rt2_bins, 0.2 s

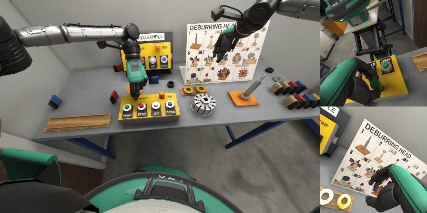R 595 -168 202, 0 1 -100, 100 1 0, 25, tips 15 27 125, 24 67 126, 6 67 126, -10 40 66, -21 39 59. L 432 185 105, -8 15 -99, 88 47 0, 19, tips 15 -30 124, 24 -63 125, 6 -64 125, -10 -43 56, -22 -41 51. Base. Head 9 49. Camera 121 11 464, 56 10 -82, 15 -99 -2

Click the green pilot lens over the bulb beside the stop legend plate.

0 128 128 128 128 128 128 189 128 128 128 128 128 128 128 128 128 128 128 128 128 128 128 128 128 122 128 128 128 244 128 128 128 128 128 128 128 128 128 128 128 128 128 128 128 128 128 128 128 128
